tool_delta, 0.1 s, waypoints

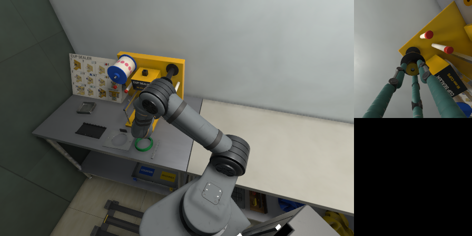R -73 522 688, 25 0 97, 4 100 -1, 35. Base. Head -31 48. Camera 806, 0 75 66, 100 0 0

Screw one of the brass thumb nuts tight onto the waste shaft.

R501500500500500545489 B500500500
